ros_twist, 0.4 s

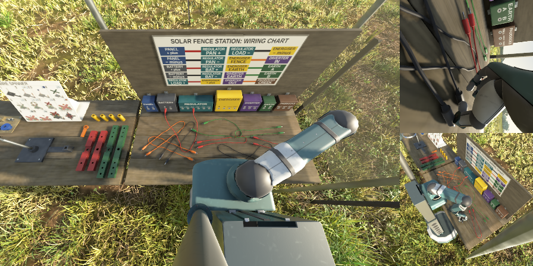R 212 -296 8, -22 -54 -81, 93 -38 0, 16, tips 17 25 106, 17 68 107, 6 44 74. Base. Head 0 64. Camera 2 173 899, 44 0 -90, 0 -100 0

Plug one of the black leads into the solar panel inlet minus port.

twist: {linear: {x: 0.013, y: -0.007, z: -0.015}, angular: {x: 0.00, y: 0.00, z: 0.03}}
gripper: {position: 0.016}
thumb: {thumb_x: 0.000, thumb_y: 0.000, thumb_z: 0.000}
index: {index_x: 0.000, index_y: 0.000, index_z: 0.000}
middle: {middle_x: 0.000, middle_y: 0.000, middle_z: 0.000}
cmd_vel: {linear: {x: 0.000, y: 0.000}, angular: {z: 0.000}}
head: {pan: 0.00, tilt: 0.00}
